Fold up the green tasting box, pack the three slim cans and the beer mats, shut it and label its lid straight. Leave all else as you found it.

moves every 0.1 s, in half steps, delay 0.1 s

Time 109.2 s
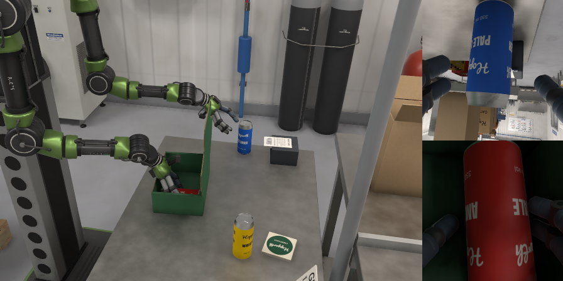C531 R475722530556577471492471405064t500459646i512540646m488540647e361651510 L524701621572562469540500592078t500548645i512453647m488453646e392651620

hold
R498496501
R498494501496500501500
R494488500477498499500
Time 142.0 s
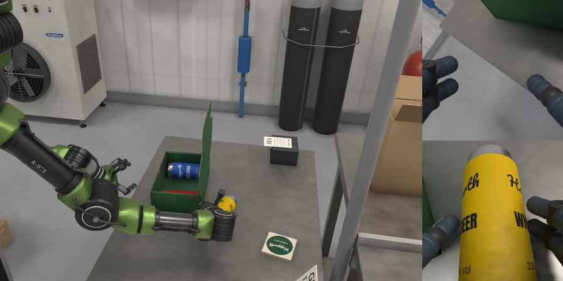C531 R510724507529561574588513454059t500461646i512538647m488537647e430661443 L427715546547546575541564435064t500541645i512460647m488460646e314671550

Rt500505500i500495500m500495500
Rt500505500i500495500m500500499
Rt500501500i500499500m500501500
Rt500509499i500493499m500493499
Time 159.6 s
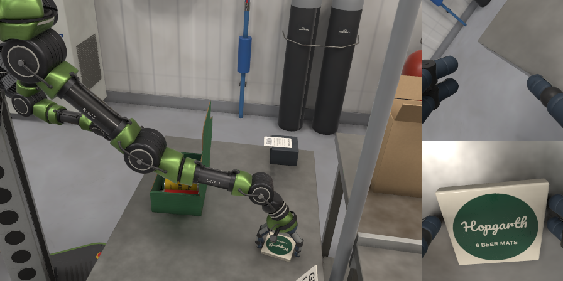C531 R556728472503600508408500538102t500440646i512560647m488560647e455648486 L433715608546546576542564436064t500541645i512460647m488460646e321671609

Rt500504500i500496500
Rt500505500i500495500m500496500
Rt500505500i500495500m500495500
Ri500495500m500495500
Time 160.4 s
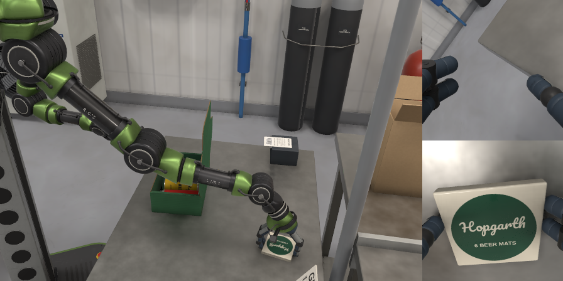C531 R556728472503600508408500538090t500446645i512553646m488554646e455648486 L433715608546546576542564436064t500541645i512460647m488460646e321671609

Rt500512500i500490501m500491501
Rt500512500i500489501m500490501
Rt500511500m500489500
hold
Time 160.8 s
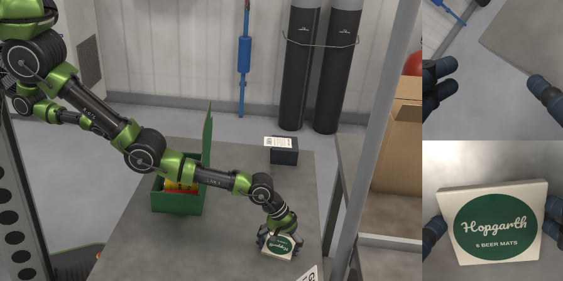C531 R555728472503600508408500538087t500449646i512553647m488553647e455648486 L433715608546546576542564436064t500541645i512460647m488460646e321671609

Ri500489500m500490500
hold
R496480499502500499500
R491448499504500501500
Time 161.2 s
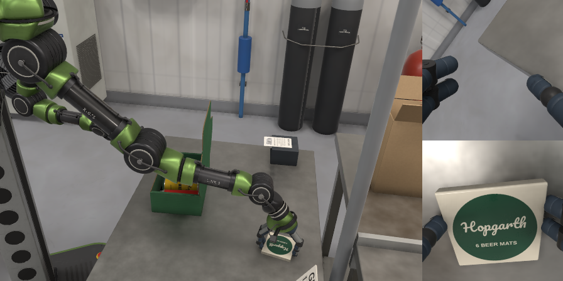C531 R555728472503600508408500538087t500449645i512553647m488553647e455648486 L433715608546546576542564436064t500541645i512460647m488460646e321671609

R479412501509502501500
R467382503513502502500
R446370503518502504500
R430364504520500510500
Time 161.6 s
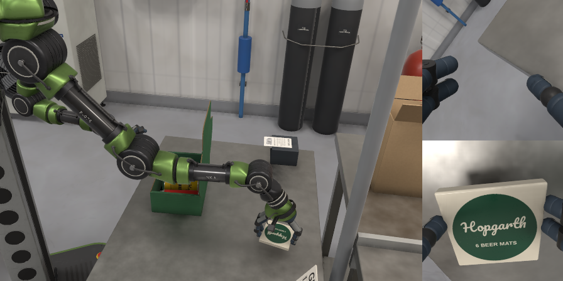C531 R551710472502599515408496539087t500449645i512553647m488553647e448655485 L433715608546546576542564436064t500541645i512460647m488460646e321671609

R416368507521500512500
R408370508518500511500
R399376508516500505500
R391380509515502499500
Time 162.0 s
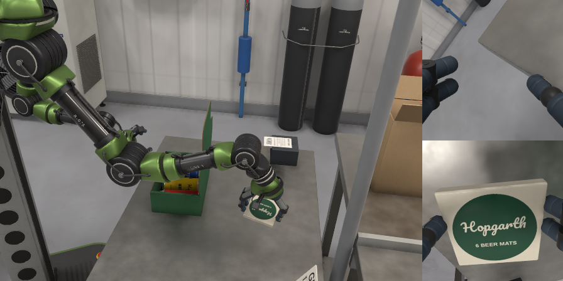C531 R537690474498597525409488538087t500449645i512552647m488553647e443658484 L433715608546546576542564436064t500541645i512460647m488460646e321671609

R384388511513502494500
R377396516511500490500
R370410520510498486500
R363424525510496486500
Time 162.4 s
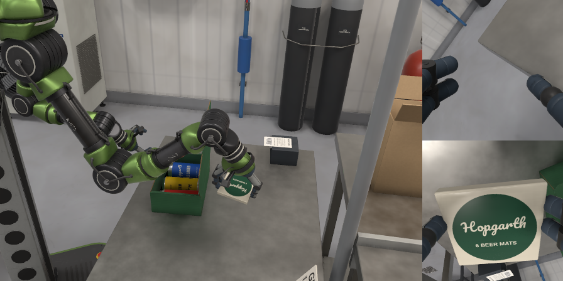C531 R517670476503595532408490538087t500449645i512552647m488553647e433664483 L433715608546546576542564436064t500541645i512460647m488460646e321671609

R357442533508492487500
R351458539507488489500
R352482549506482494500
R358504560506476498500
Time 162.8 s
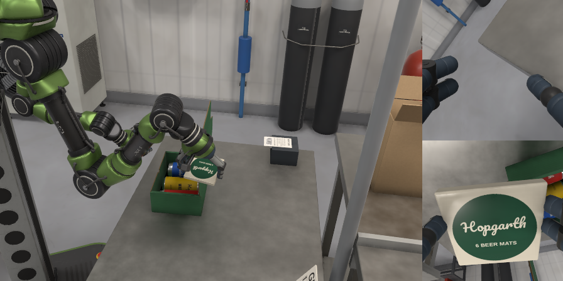C531 R489660483509593536405497532087t500449645i512552647m488553647e413672487 L433715608546546576542564436064t500541645i512460647m488460646e321671609

R378532577505474503500
R406556597503474503500
R441576614498478501500
R473586623491482497500
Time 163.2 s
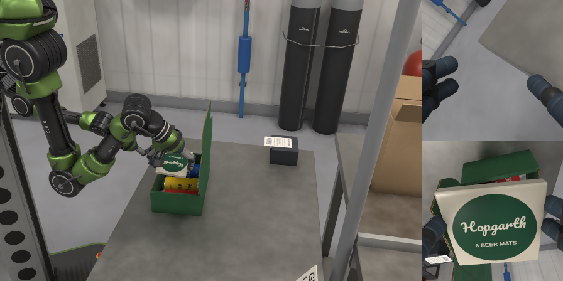C531 R472667496504592539402496519087t500449645i512552647m488553647e397676492 L433715608546546576542564436064t500541645i512460647m488460646e321671609

R495592624480486492500
R507598622473490490500
R514606618466492494500
R520612611461496503500
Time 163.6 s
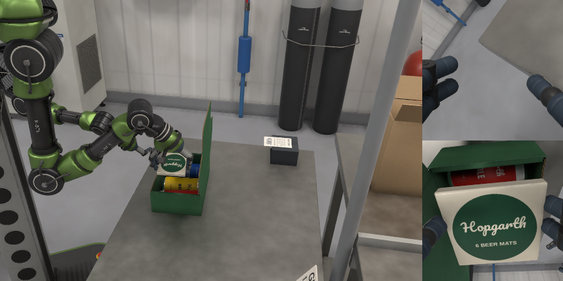C531 R471683518504596527401501511087t500449645i512552647m488553647e380676494 L433715608546546576542564436064t500541645i512460647m488460646e321671609

R521594588465498508500
R513558552478500505500
R505524522
hold
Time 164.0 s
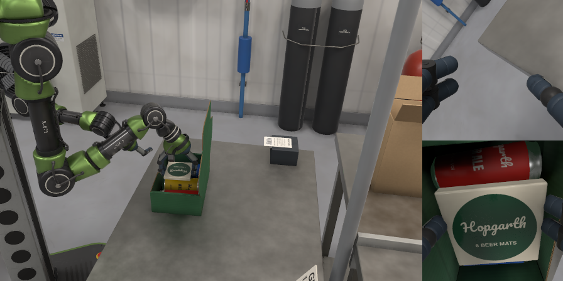C531 R474699531501600508400500509087t500449645i512552647m488553647e384676493 L434715608546546576542564436064t500541645i512460647m488460646e321671609

R497498499500500500500
hold
hold
hold
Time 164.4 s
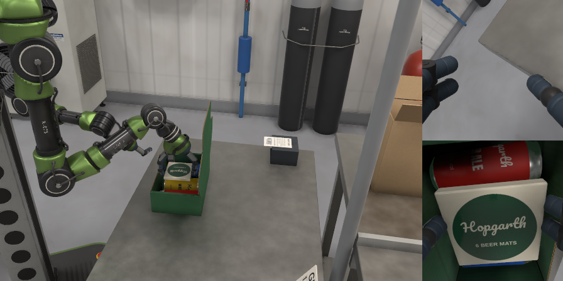C531 R474699531501600508400500509087t500449645i512552647m488553647e385676493 L433715608546546576542564436064t500541645i512460647m488460646e321671609

R498530501
R496558501
R494568502
R496556501
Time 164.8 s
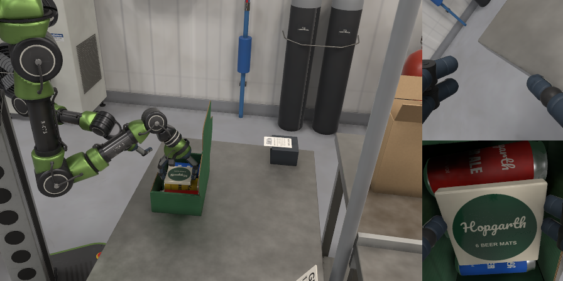C531 R474706531500600508400499509087t500449645i512552647m488553647e382676492 L433715608546546576542564436064t500541645i512460647m488460646e321671609

R498538501
R497526499t500509500i500493500m500493500
R497514499t500503500i500497500m500498500
Rt500499500i500501500m500501500
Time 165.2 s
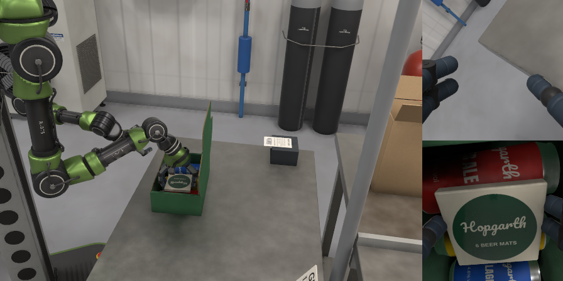C531 R474712532500600508400500509088t500448645i512553646m488553647e381676491 L433715608546546576542564436064t500541645i512460647m488460646e321671609

Rt500498500i500502500m500502500
Rt500497500i500503500m500503500
Rt500496500i500504500m500504500
Rt500493500i500505500m500505500
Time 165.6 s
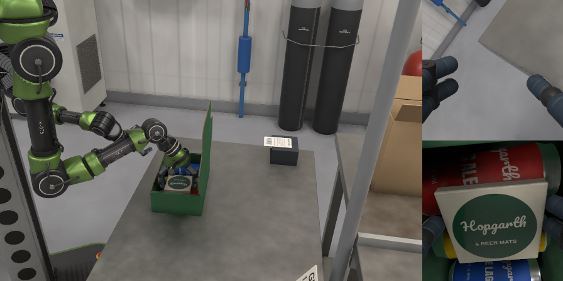C531 R474712532501600508400500509093t500445645i512555646m488556647e381676491 L433715608546546576542564436064t500541645i512460647m488460646e321671609

Rt500495500i500503500m500503500
hold
hold
hold
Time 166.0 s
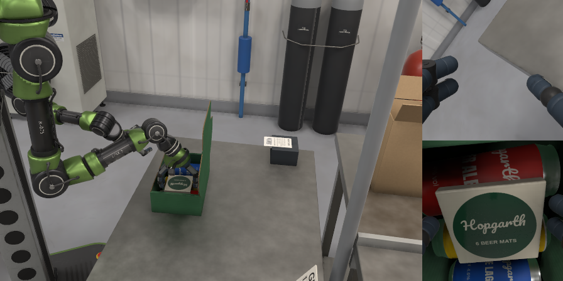C531 R474712532501600508400500509102t500440645i512559646m488559647e381676491 L433715608546546576542564436064t500541645i512460647m488460646e321671609

hold
R497464503504500499500 L516472509468486494500t500492500i500508500m500508500
R494432508510500499500t500505500i500495500m500496500 L534446520437470487500t500498500i500502500m500502500
R487416519525500498500t500512500i500488500m500488500 L548424530414460482500t500491499i500507499m500507499
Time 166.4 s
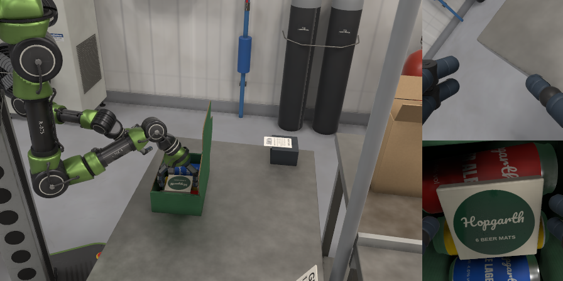C531 R473709532501600510400500509101t500440645i512559646m488559647e381676491 L435713609543553573546557432058t500538645i512463647m488463647e321671608

R480428530539498496500t500512500i500487500m500488500 L549422534410460482500t500495500i500505500m500505500
R482452535547498495500t500512500i500488500m500488500 L550422536409462480500
R489472537547498495500t500512500i500488500m500488500 L548422537409462480500t500496501i500504501m500504501
R496488525533500497500t500512500i500488500m500488500 L544424538409464480500t500498500i500501500m500501500
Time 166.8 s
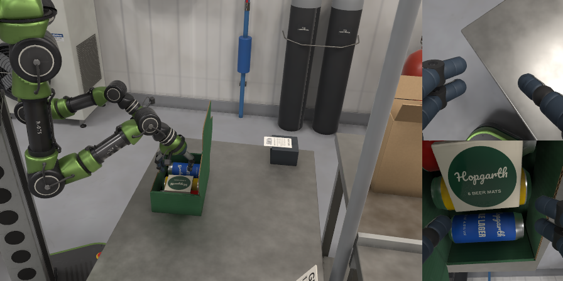C531 R471697539503594535400501509071t500456645i512543646m488544647e377675490 L445698615536584540570504429046t500532645i512469647m488469647e330674595

Rt500512500i500488500m500488500 L543424540406466479500t500490498i500508499m500508499
R499498504506500498500t500511500i500488500m500488500 L542424543406468479500t500498500i500503500m500503500
Rt500503500i500498500m500498500 L540426546406468479500t500494499i500506499m500506499
Rt500502500i500498500m500498500 L539426546406470479500t500503501i500499500m500499500
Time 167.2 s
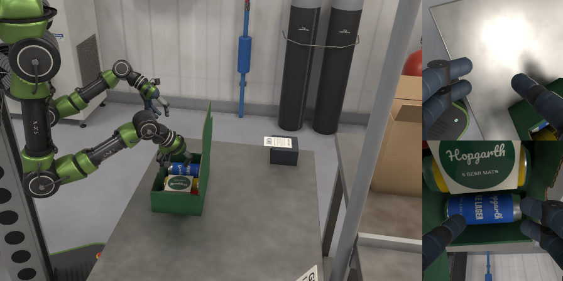C531 R471697540504591542400501509047t500468646i512531647m488532647e375675490 L452687620542591502580464451036t500527645i512473646m488473646e340676594

Rt500502500i500499500m500498500 L536428545406472479500
Rt500507499i500494499m500494499 L534428546404474477500
Rt500501500i500499500m500499500 L534428546406474477500
Rt500505499i500496499m500496499 L532434544411476479500
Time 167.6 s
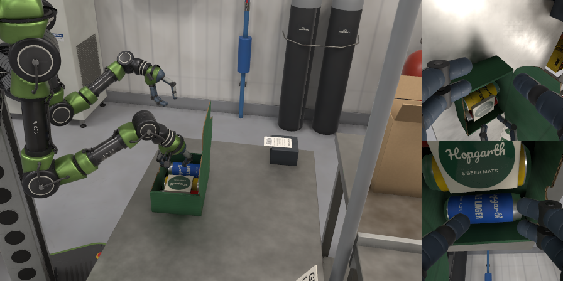C531 R471697541504591542400501508040t500472645i512529646m488529646e375675490 L460672629558569457577436501039t500529645i512473646m488473646e352676600

Rt500499500i500499500m500499500 L528442539420480482500
L517460526448488488500
Ri500500501 L506480513475494494500
hold
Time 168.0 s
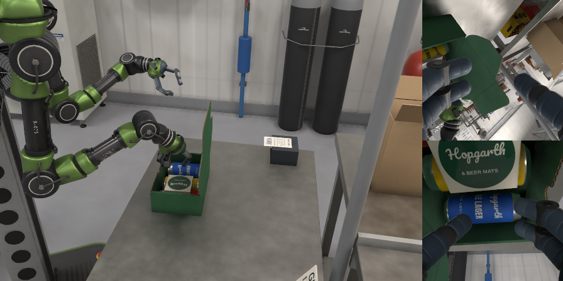C531 R471697541504591542400501508039t500471645i512528646m488528646e375675490 L464664634567545441570436531039t500529645i512473646m488472646e354676603

hold
hold
hold
R499500498 L499500498
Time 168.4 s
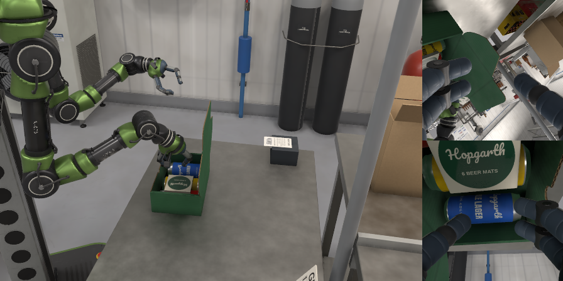C531 R471697541504591542400501508040t500471645i512528647m488528646e375675490 L464664634568544441570436532039t500529645i512473646m488472646e354676603

L499500496
hold
R497500499 L499498496
hold
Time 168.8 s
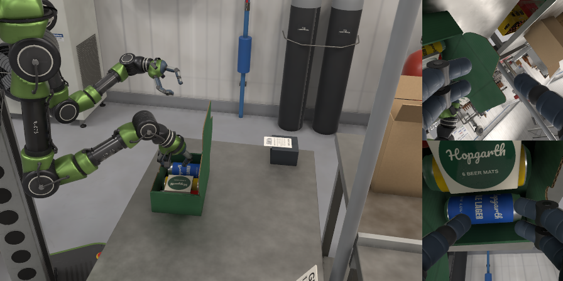C531 R471697540504591542400501508040t500471645i512528647m488528646e375675490 L464664634568544442570436532039t500529645i512473646m488472646e354676603

hold
R499500498
R499498498
R499490498e503490501 L497490499e500490500
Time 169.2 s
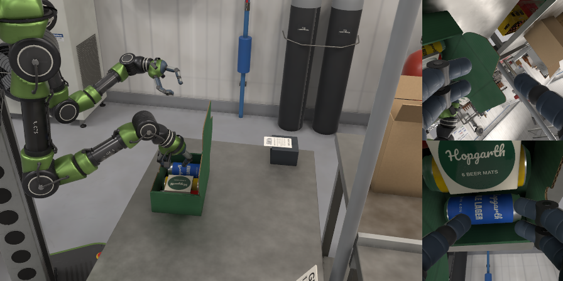C531 R471697540504591542400501508040t500471645i512528647m488528646e375675490 L464664633568544442570436532039t500529645i512473646m488472646e354676603

R497474499e503476501 L497474499e500474500
R497454499e503460501 L497454499e500460500
R497440499e505452503 L497440499e503452501
R497440499e505450503 L497438499e503448501
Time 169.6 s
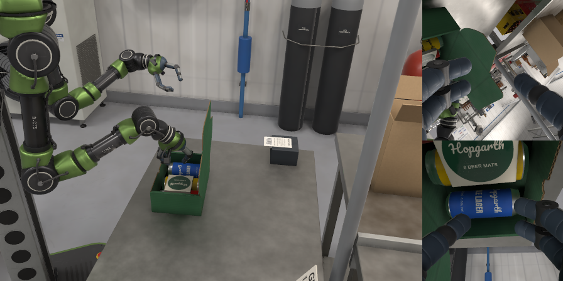C531 R471692540504591542400501508040t500471645i512528647m488528646e375671490 L464659633568544442570436532039t500529645i512473646m488472646e354672603

R499442498e505450503 L499442498e503448501
R499450498e503450501 L499448498e500450500
R499450498e503450501 L499450498e500450500
R497458499e500450500 L497456499e497450499
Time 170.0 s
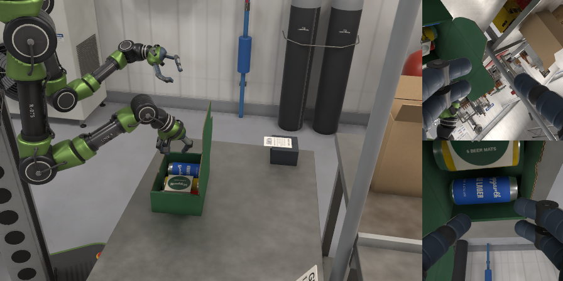C531 R471682540504591542400501508040t500471645i512528647m488528646e375662490 L464649633568544442570436532039t500529645i512473646m488472646e354663603

R497470499e497456499 L497470499e497458497
hold
hold
hold
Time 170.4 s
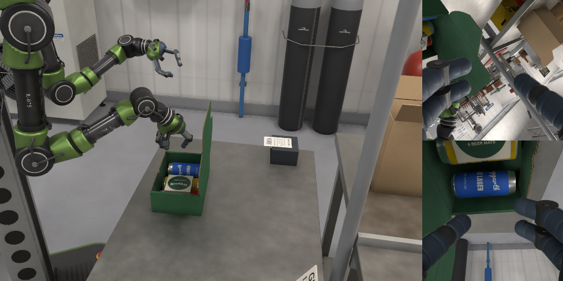C531 R471677540504591542400501508040t500471645i512528647m488528646e375655490 L464644633568544441570436532039t500529645i512473646m488472646e354656603

hold
hold
hold
B500501496
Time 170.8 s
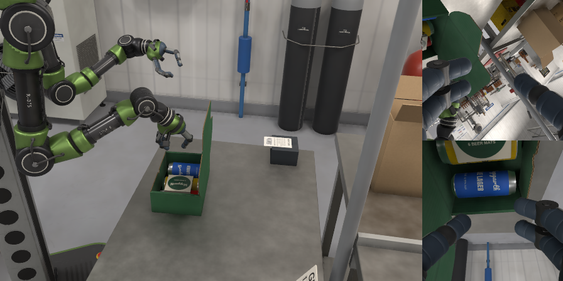C531 R471677540504591542400501508040t500471645i512528647m488528646e375655490 L464644633568544442570436532039t500529645i512473646m488472646e354656603

B501502486
B503504471
B505507457
B506509445
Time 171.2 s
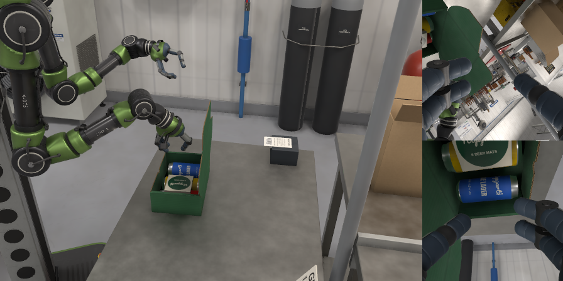C531 R471677533508591541401501516040t500471645i512528647m488528646e371655490 L471644626563544437572436527039t500529645i512473646m488472646e359656604

B506510435
B507510429
B508511425
B508511425
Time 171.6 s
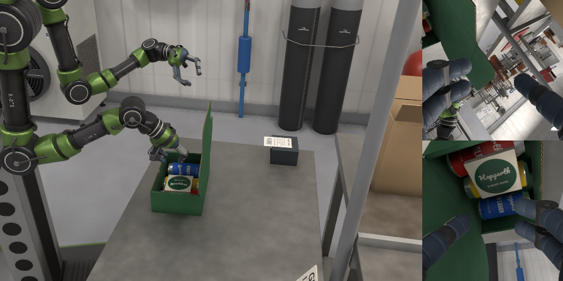C531 R469677517515591539406501533040t500471645i512528647m488528646e365655491 L485644609551544426576436514039t500529645i512473646m488472646e370656606

B507511427
B507510433
B506509441
B505507452
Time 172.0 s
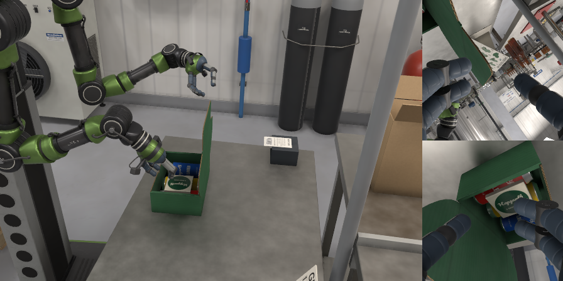C531 R464677498522591536414501552040t500471645i512528647m488528646e356655494 L498644584535544418577436498039t500529645i512473646m488472646e385656606

B503505465
B502503479
hold
hold
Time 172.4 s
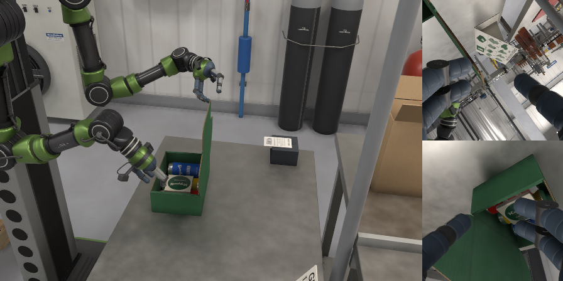C531 R460677490526591533419501559040t500471645i512528647m488528646e351655497 L502644573527544415576436491039t500529645i512473646m488472646e393656604

hold
hold
hold
R551494494512502492500
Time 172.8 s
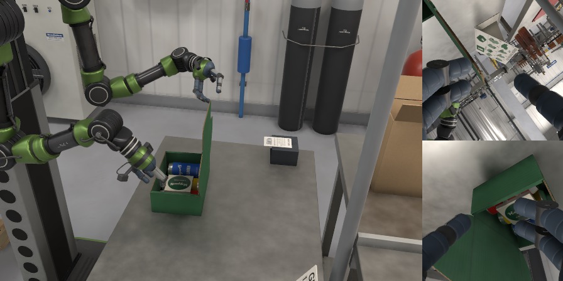C531 R460677490525591533419501559040t500471645i512528647m488528646e351655497 L502644573527544415576436491039t500529645i512473646m488472646e393656604

R602488485524502484500
R640482478537504477500
R640482478542502473500
R606488490535504478500
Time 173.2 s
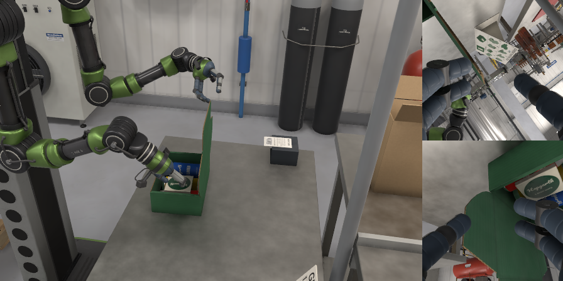C531 R481675487536580549420499560040t500471645i512528647m488528646e368656493 L502644573527544415576436491039t500529645i512473646m488472646e393656604

R566492501523506486500
R528496508
R509498508
hold
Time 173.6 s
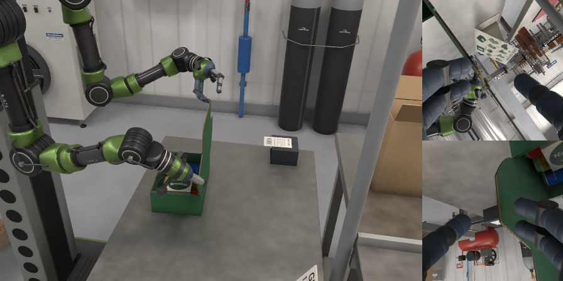C531 R490674488541572555422497562040t500471645i512528647m488528646e373656492 L502644573527544415576436491039t500529645i512473646m488472646e393656604

hold
hold
L496514482
L491528467
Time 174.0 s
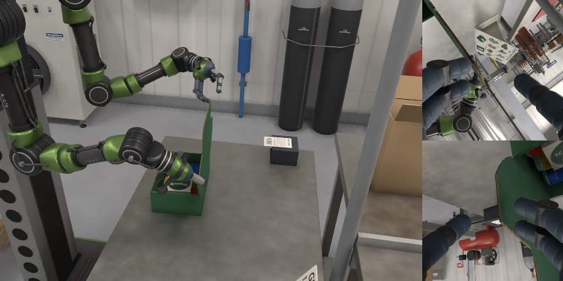C531 R490674488541572555422497562040t500471645i512528647m488528646e373656492 L502645572527544415576436491039t500529645i512473646m488472646e392656604

L487540454
L487540456t500496500i500503500m500503500
L491528467i500504500m500504500
Lt500496500
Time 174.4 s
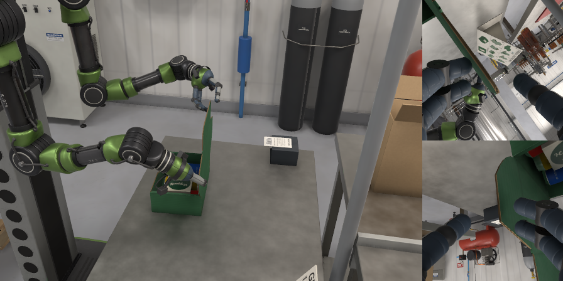C531 R490674488541572555422497562040t500471645i512528647m488528646e373656492 L501652565527545415576436491035t500526645i512474646m488474646e388656603

Lt500496500i500504500m500504500
R498498501 Lt500496500i500504500m500504500
Lt500496500i500504500
Lt500496500i500504500m500504500
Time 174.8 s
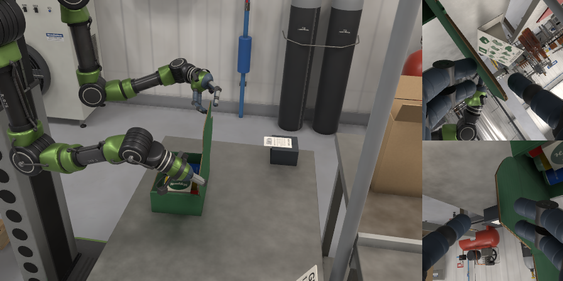C531 R490674488541572555422497562040t500471645i512528647m488528646e373656492 L501652564527544415576436491026t500522645i512478646m488479646e388656603

Lt500496500i500504500m500504500
Lt500496500i500504500
Lt500496500i500504500m500504500
Lt500496500i500504500m500504500
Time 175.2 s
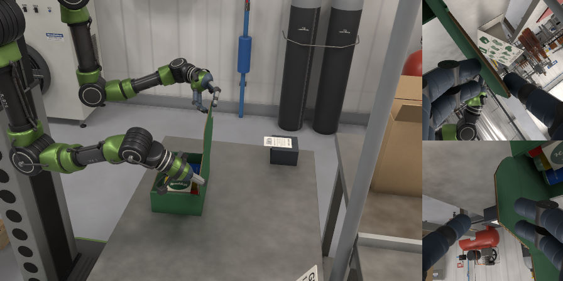C531 R490674488541572555422497562040t500471645i512528647m488528646e373656492 L501652564527544415576436491018t500517645i512482646m488483646e388656603

Lt500496500i500505500
Lt500501500i500499500m500504500
Lt500501500i500499500m500504501
hold
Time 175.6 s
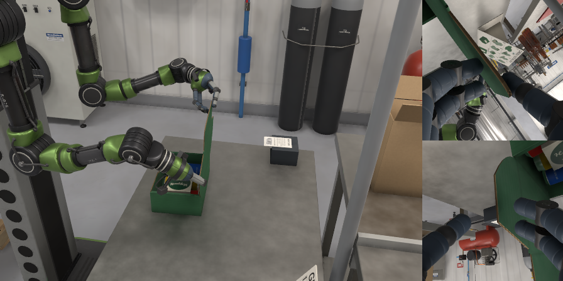C531 R490674488541572555422497562040t500471645i512528647m488528646e373656492 L501652564527544415576436491015t500517645i512482647m488487646e388656603

Lm500504500
Lm500506500
Lm500506500
Lm500505500
